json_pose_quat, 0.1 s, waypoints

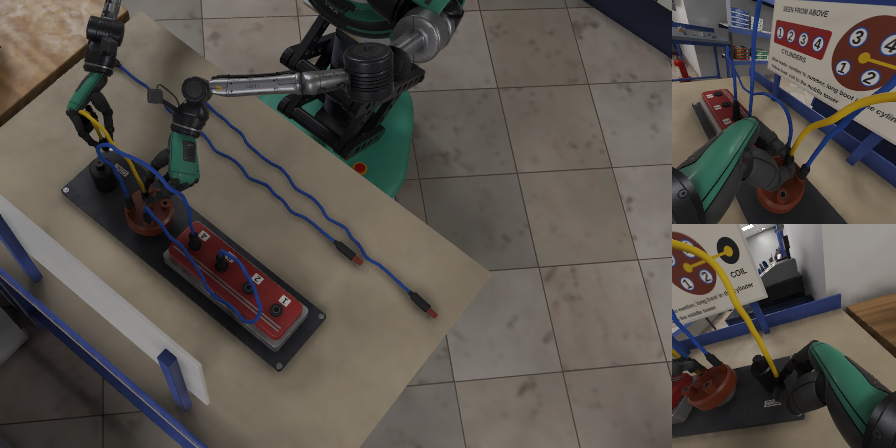R 730 -148 81, 26 75 -60, 94 -34 -2, 3, tips 16 36 123, 16 61 125, 7 46 62, -10 43 56, -22 42 50. L 773 27 135, 68 -31 -67, -43 -90 -2, 3, tips 15 -34 124, 16 -60 126, 7 -45 62, -10 -43 55, -22 -42 50. Base. Camera 1173 629 1559, -37 -18 -91, -61 78 10
{"right": {"position": [0.730, -0.148, 0.081], "rotation": [0.261, -0.735, -0.511, -0.361], "gripper": 0.003, "thumb": [0.016, 0.036, 0.123], "index": [0.016, 0.061, 0.125], "middle": [0.007, 0.046, 0.062], "ring": [-0.010, 0.043, 0.056], "little": [-0.022, 0.042, 0.050]}, "left": {"position": [0.773, 0.027, 0.135], "rotation": [0.081, 0.891, -0.202, 0.399], "gripper": 0.003, "thumb": [0.015, -0.034, 0.124], "index": [0.016, -0.060, 0.126], "middle": [0.007, -0.045, 0.062], "ring": [-0.010, -0.043, 0.055], "little": [-0.022, -0.042, 0.050]}, "base": [0.000, 0.000, 0.000]}

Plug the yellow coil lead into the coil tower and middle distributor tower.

{"right": {"position": [0.730, -0.148, 0.082], "gripper": 0.000, "thumb": [0.017, 0.047, 0.119], "index": [0.017, 0.051, 0.122], "middle": [0.007, 0.045, 0.063], "ring": [-0.010, 0.043, 0.055]}, "left": {"position": [0.772, 0.028, 0.132], "rotation": [0.085, 0.889, -0.200, 0.403], "gripper": 0.000, "thumb": [0.017, -0.049, 0.119], "index": [0.018, -0.043, 0.120], "middle": [0.007, -0.045, 0.063], "ring": [-0.011, -0.043, 0.055], "little": [-0.021, -0.041, 0.051]}}
